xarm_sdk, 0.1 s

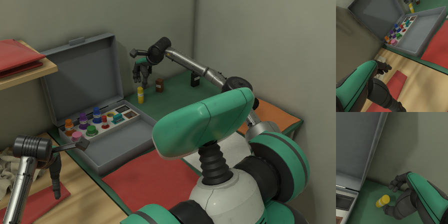R 823 -245 97, 3 14 -99, 98 -18 0, 40, tips 15 19 124, 24 75 126, 7 75 125, -10 40 66, -21 39 60. L 491 273 131, -1 0 -100, -92 40 1, 96, tips 15 12 123, 21 -106 124, 4 -106 125, -13 -107 122, -28 -104 102. Base. Camera -194 457 789, 63 -53 -56, -64 -77 0
right.set_servo_cartesian([822.6, -245.2, 97.4, -180.0, -8.4, 79.3])
right.set_gripper_position(355)
right.move_thumb(15.0, 19.5, 124.4)
right.move_index(24.0, 74.5, 125.6)
right.move_middle(6.7, 74.6, 125.0)
right.move_ring(-9.6, 40.2, 65.8)
right.move_little(-21.1, 39.0, 59.7)
left.set_servo_cartesian([490.7, 272.9, 131.2, 179.6, -0.1, -113.7])
left.set_gripper_position(850)
left.move_thumb(15.1, 12.0, 123.1)
left.move_index(21.1, -105.7, 124.2)
left.move_middle(4.0, -106.2, 125.3)
left.move_ring(-12.5, -106.9, 121.5)
left.move_little(-28.1, -104.4, 102.2)
base.move(0.0, 0.0, 0.0)

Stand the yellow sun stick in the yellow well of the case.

right.set_servo_cartesian([823.2, -244.2, 89.8, -180.0, -8.4, 79.3])
right.move_thumb(15.1, 19.8, 124.4)
right.move_index(23.3, 74.0, 124.8)
right.move_middle(6.7, 74.1, 125.0)
right.move_ring(-9.6, 40.2, 65.7)
right.move_little(-21.3, 39.4, 59.3)
base.move(0.1, 0.0, 0.0)
